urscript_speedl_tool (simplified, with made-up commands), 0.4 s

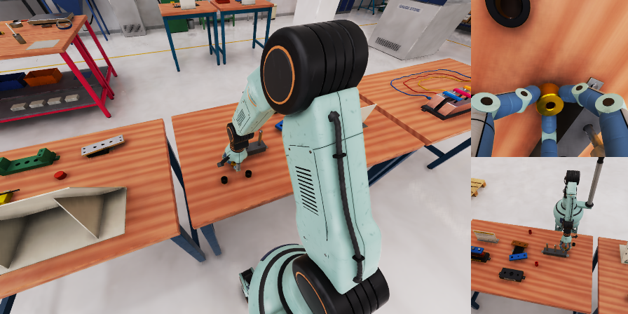R -6 634 468, -9 98 20, -27 -21 94, 25, tips 0 -20 146, 17 10 146, -19 11 146. Base. Head -20 52. Camera 658, 0 78 62, 100 0 0

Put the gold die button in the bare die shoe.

speedl(in_tool([0.001, 0.010, -0.045, 0.00, 0.00, 0.00]), a=5)
rq_move(236)
set_thumb([0.000, 0.000, 0.000])
set_index([0.000, 0.000, 0.000])
set_middle([0.000, 0.000, 0.000])
set_base([0.000, 0.000, 0.000])
set_head([0.00, 0.00])
